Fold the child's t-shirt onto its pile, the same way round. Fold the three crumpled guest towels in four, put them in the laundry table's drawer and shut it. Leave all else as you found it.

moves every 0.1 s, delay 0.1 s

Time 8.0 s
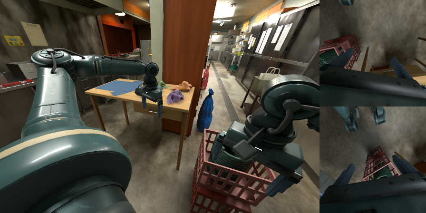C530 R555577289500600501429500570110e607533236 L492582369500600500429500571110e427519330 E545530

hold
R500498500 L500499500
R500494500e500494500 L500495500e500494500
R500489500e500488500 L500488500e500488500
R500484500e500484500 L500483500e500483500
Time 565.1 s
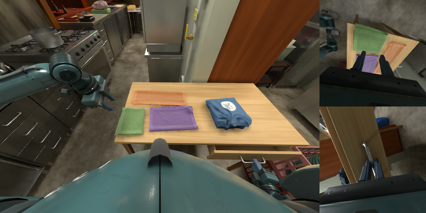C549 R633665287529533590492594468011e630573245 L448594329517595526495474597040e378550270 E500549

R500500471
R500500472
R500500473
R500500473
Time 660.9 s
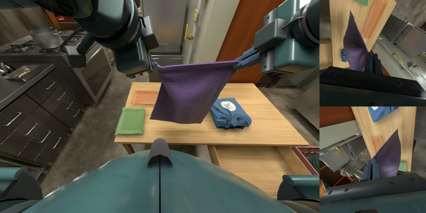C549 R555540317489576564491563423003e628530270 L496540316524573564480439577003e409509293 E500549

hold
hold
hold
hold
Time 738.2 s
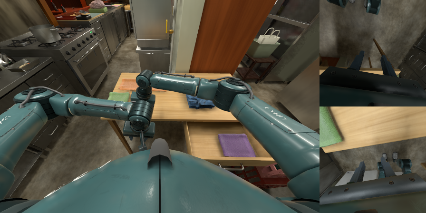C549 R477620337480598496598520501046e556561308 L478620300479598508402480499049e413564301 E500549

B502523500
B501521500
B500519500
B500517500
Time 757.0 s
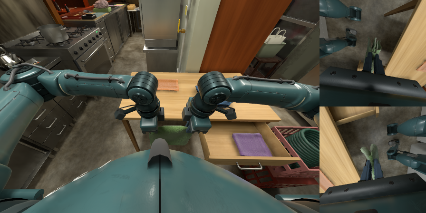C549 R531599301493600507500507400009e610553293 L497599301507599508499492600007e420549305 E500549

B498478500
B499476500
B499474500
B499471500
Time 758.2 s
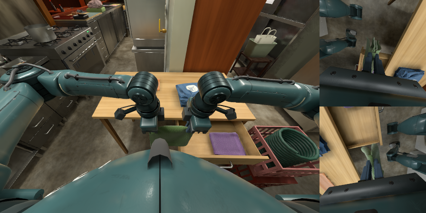C549 R531599301493600507500507400009e611553293 L497599301507599508499492600007e421549305 E500549

B499463500
B499464500
B499466500
B499467500
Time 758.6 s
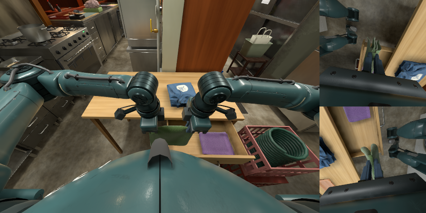C549 R531599301493600507500507400009e610553293 L497599301507599508499492600007e420549305 E500549

B499469500
B499471500
B499474500
B499477500
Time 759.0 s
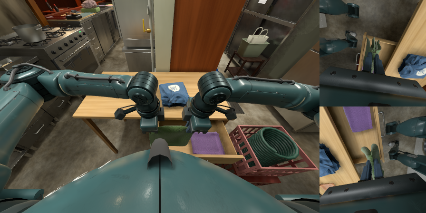C549 R531599301493600507500507400009e610553292 L497599301507599508499492600007e420549305 E500549

B499480500
B499483500
B499486500
B500490500
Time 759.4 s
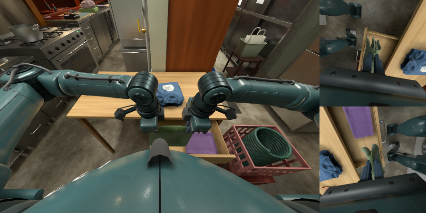C549 R531599301493600507500507400009e609553292 L497599301507599508499492600007e419549305 E500549

B500494500
hold
hold
hold
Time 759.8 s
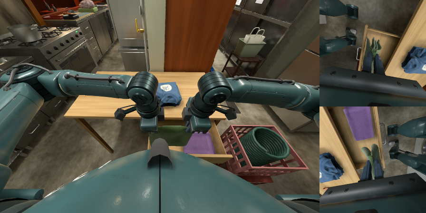C549 R531599301493600507500507400009e609553293 L497599301507599508499492600007e418549305 E500549

hold
hold
hold
hold
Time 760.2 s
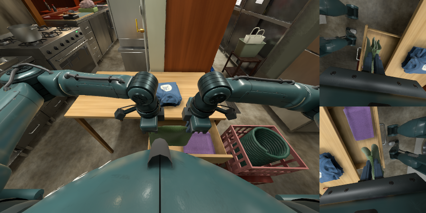C549 R531599301493600507500507400009e609553293 L497599301507599508499492600007e419549305 E500549

hold
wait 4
R500500499 L500500499
R500501495499500500500 L500502495499500500500
R501503490498500500500 L501503490498501500500
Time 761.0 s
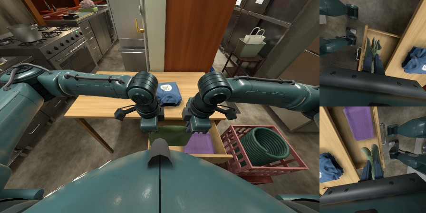C549 R531600300493600506500506400009e609554292 L497600300507600507499493600007e419549305 E500549

R501505487497500500500 L501504487497501500500
R501505486497500500500 L501505486497500500500
R501506485497500500500 L500507486497500500500
R501507485497500500500 L500508485497501500500
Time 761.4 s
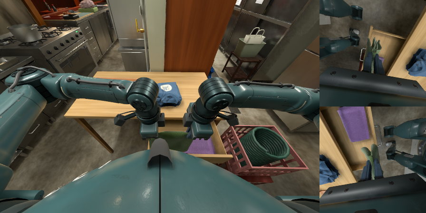C549 R531602294493600502500502400009e609555292 L497602294507600503499497600007e419552305 E500549

R501508485497500500500 L501508485496501500500
R501509485496499500500 L501509485496500500500
R500510484496499500500 L500511485496500500500
R500511484496500500500 L500512485495500500500
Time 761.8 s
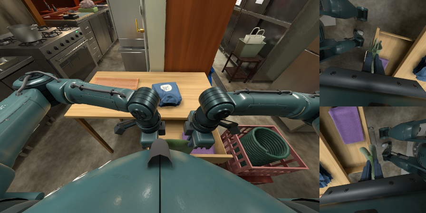C549 R531606288493600497501497400009e610558291 L497606288507600498500502600007e420555305 E500549

R500513484496500500500 L500513484495501500500
R500514485495500500500 L500514484495501500500
R500516484495500500500 L500517484495500500500
R500518485495499500500 L499519485495500500500
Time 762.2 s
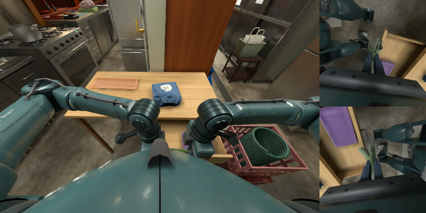C549 R531612281493599490501490400009e610563289 L498613281507599490500510600007e421561304 E500549

R501520488495499500500 L499520489495501500500
R501521493495500500500 L500521495495501500500
R500523500495500500500 L500523501495500500500
R500524506496500500500 L500523506496500500500
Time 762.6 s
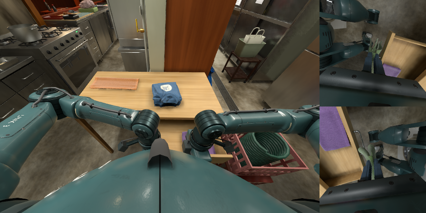C549 R531622278493598483502483401009e610568287 L497622278507598483501517599007e420567302 E500549

R500520510 L499520511497500500500
R500515515499500500500 L500515515498500500500
R500512520499500500500 L500512520
R500511524 L500510524499500500500
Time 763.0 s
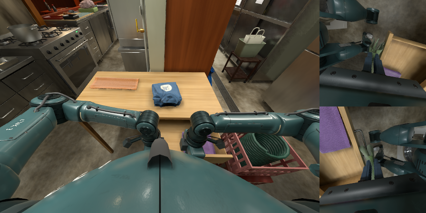C549 R531630284494598480502480402009e609570286 L497630285507598481501519598007e419569301 E500549

R500510526499500500500 L500510526
R500511525 L500511525499500500500
R500513523e494500505 L500513522
R500515521e494501505 L500515521
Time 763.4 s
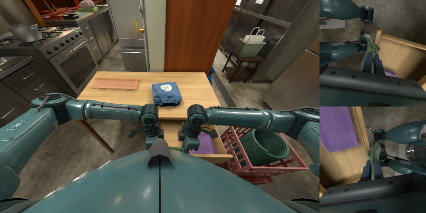C549 R531635295494598479502479402009e607571288 L497635295507598479501521598007e420570300 E500549

R500516520 L500516520e504502501
R500517519 L500517519e505502501
R500517519 L500517520
R500517519 L500517520
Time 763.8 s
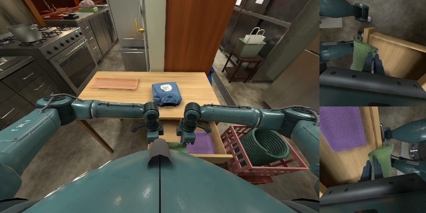C549 R531642304494598479502479402009e604572290 L497643304507598479501521598007e422572301 E500549

R499516520502500500500 L500515520503500500500
R500515521505500500500 L500514521505500500500
R500515521506500500500 L500514521506500500500
R500514521507500501500 L500514521506500500500
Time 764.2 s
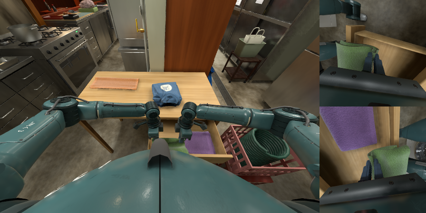C549 R531649313494599484502484401009e600575291 L497649313507599485501515599007e425574301 E500549

R500513521507501500500 L500513520507499500500
R500512519507501500500 L500512518507499500500
R499512515507500500500 L500512515507500499500
R500511512507500500500 L500511512508500499500
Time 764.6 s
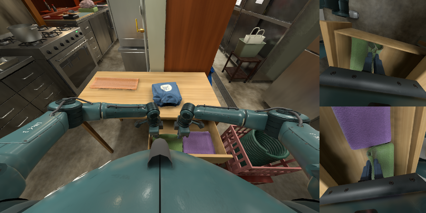C549 R531655321493600495501495400009e598577291 L497655321507600495500505600007e427575300 E500549

R500511511508501500500 L500510511508499500500
R500510510508501500500 L501510510508499500500
R500509509508501500500 L500510509508499500500
R500509508508500500500 L500509508507499500500
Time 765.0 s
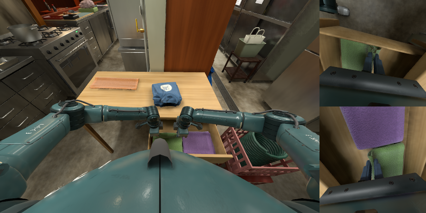C549 R531659326493600506500506400009e598579290 L497659326507600506499494600007e427577300 E500549

R499508506507500500500 L500508507507500500500e502500500
R500507505507500501500 L500507506508500500500
R500507505507500501500 L500506505507500500500
R500507504506501500500 L501506503506499500500
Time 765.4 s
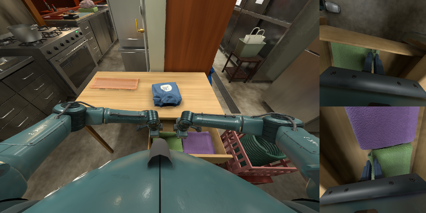C549 R531663328493598516500516401009e598581289 L497663329507598516499484599007e428578299 E500549

R500506503505501500500 L501506503506499500500
R500505503505500500500 L500505502505500500500
hold
hold
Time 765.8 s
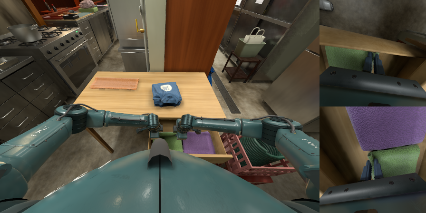C549 R531665329493597522499522403009e598582288 L497665329506597522498478597007e428580299 E500549

hold
R500500500500500500510 L500500501500500500503
hold
R500500501500500500505 L500500501501500500510
L500500501
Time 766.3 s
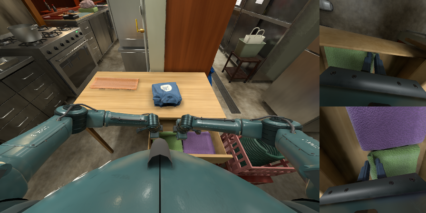C549 R531665329493597522499522403020e598582288 L497665330507597522498478597015e428580299 E500549

R500500501
hold
R500500500500500500510 L500500500500500500510
R500500500
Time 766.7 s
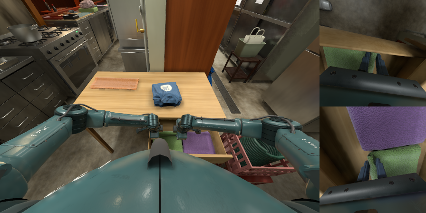C549 R531665330493597522499522403029e598582288 L497665330506597523498477597028e428580299 E500549

L500500501
hold
R500500501500500500510 L500500500500500500510
L500500500
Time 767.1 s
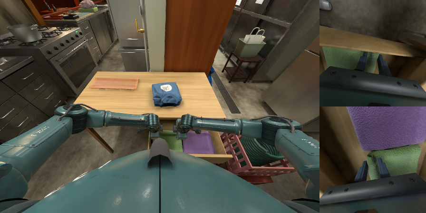C549 R531665330493597522499522403039e598582288 L497665330506597523498477597038e428580299 E500549

hold
hold
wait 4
R500496500 L500496501
R500489500 L500488501
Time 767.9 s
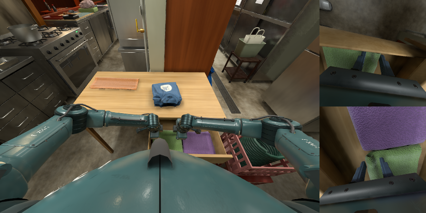C549 R531664330493597522499522403040e598582288 L497664330506597523498477597040e428579299 E500549

R500481500e505489504 L500481500
R500476501 L500477499
R501473500 L499474500
R500471499 L500471499
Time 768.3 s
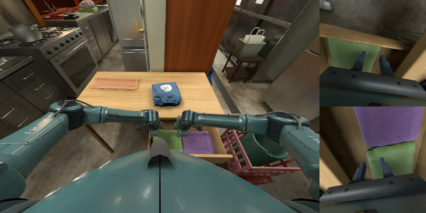C549 R531654330493597522499522403040e601577290 L497655330506597523498477597040e425575300 E500549

R500470498 L500469497
R500469496 L499469496
R500469494 L500470494e494483505
R500470492 L500470492
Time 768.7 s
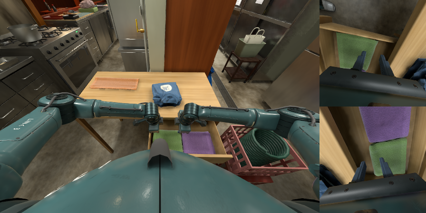C549 R531641328493597523499523403040e604571290 L497641328507597523498477597040e422568302 E500549

R500471491 L500471491
R500473491500500499500 L500473491
R500477491 L500477491
R500481492 L500481492
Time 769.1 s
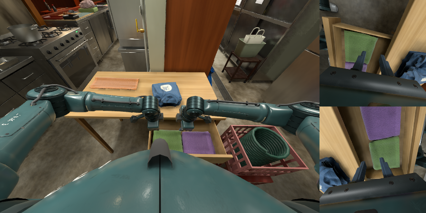C549 R531629324493597523499523403040e606567290 L497629324507597523498477597040e420562303 E500549

R500486495 L500487494
R500494498 L500494498
hold
L500500500
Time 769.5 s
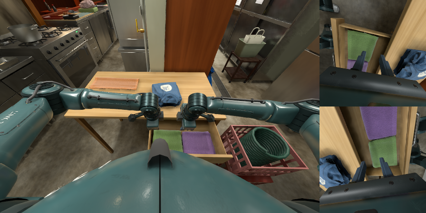C549 R531625323493597523499523403040e607566290 L497625323507597523498477597040e419561303 E500549

hold
hold
hold
R499501500
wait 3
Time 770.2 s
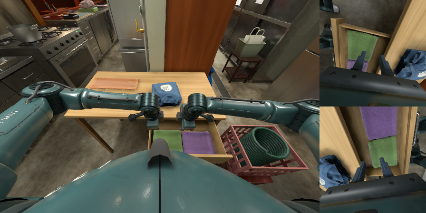C549 R531625323493597523499523403040e607566290 L497625323507597523498477597040e419561303 E500549

R499499499499504501500e499497502 L496497499500500497500
R497499497498507501500 L492493498500499495500
R494498495498509501500 L488490497500499494500
R494499494498510501500 L488489497501500493500
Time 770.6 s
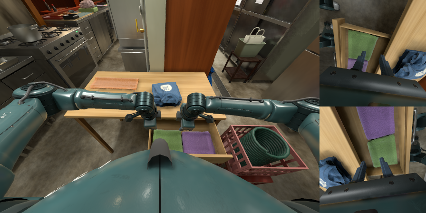C549 R530625321494598521490520403040e606566292 L494622322512596523496477597040e413560301 E500549

R494499494497511501500 L486488496501500492500
R494499494497512501497 L485488496500500492500
R493499493497514501500 L484487497501500491500
R492499492496514501500 L483486497501499491500
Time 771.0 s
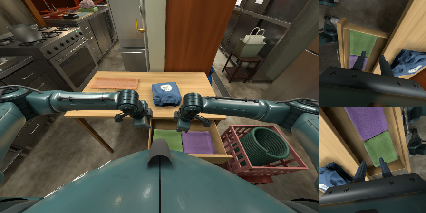C549 R527624318496598518471516405037e602568293 L487617320525594525493476597040e400559294 E500549

R491499493496514502500 L482485497501499490500
R491500493496515502500 L482485497501500490500
R490500492496516502500 L481485497501500489500
R490500492496516501500 L479485498501499489500
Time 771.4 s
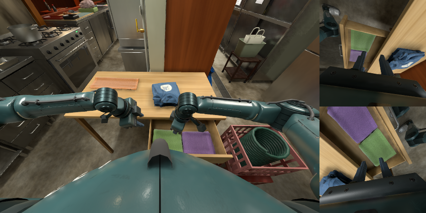C549 R523624315496599512450509414037e598571294 L479610319539588527488476596040e386556281 E500549

R489500492496517501500 L479485499500499489500
R489499492496517502497 L479485500500500489500
R489500492497517501500 L478485501501500488500
R488501492497517500500 L478485500501499488500
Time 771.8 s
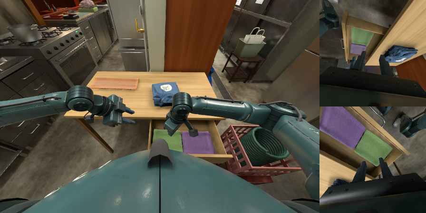C549 R518624311497600507429503430034e593574295 L469603319553580528484477596040e376552265 E500549

R488501493497517500500 L478485500501499489500
R488502493497517500500 L478485501501499489500
R488504492497517499500 L478486501501499489500
R487504492497517499500e485506503 L479486501501499489500
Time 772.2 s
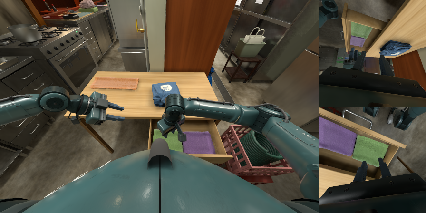C549 R512625308499600503413500451034e587578296 L459596319565569530478479595040e370548250 E500549

R487504493497516499497 L479487502501499489500
R488505493497515499500 L480487502501499489500
R488506494498515500500 L480488502500499490500
R488506494498514500500 L481488502500499491500
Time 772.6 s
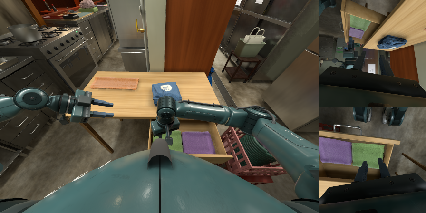C549 R507627305500600499404499473031e581581297 L450591319575557532473482595040e368544240 E500549

R489506494498513499500 L482489502501499491500
R490505495498513499500 L483490502501500491500
R490505495498512500500 L485490502501500492500
R490505496498511500500 L486491502501499492500
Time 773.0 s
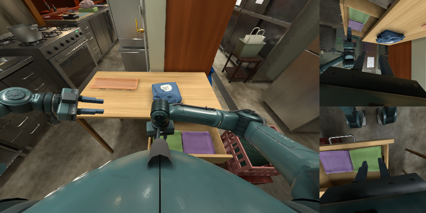C549 R502630302500600495400500493031e576585296 L442586320582547534470484594040e368542235 E500549

R491504496498510500500 L487493502500499493500
R493504497499508500500 L489495502500500495500
R496503498499504500500 L494497501500500497500
hold
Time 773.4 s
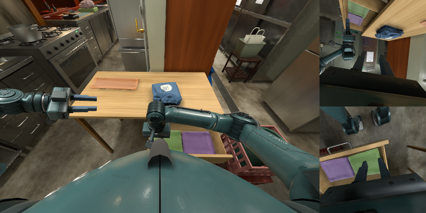C549 R499632301500600493400500505031e573587295 L438583321585540535468486594040e368542233 E500549

hold
hold
R500505500501500500497
R500512500501501500497
R500517500
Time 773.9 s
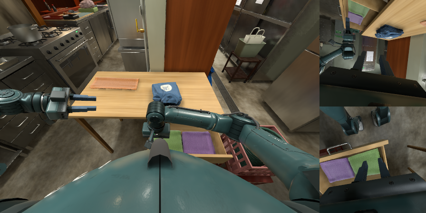C549 R499633301499600494400500505028e573588294 L438583321585540535468486594040e368542233 E500549

R500519500
R500521499
R500523499
R499524499500501500500
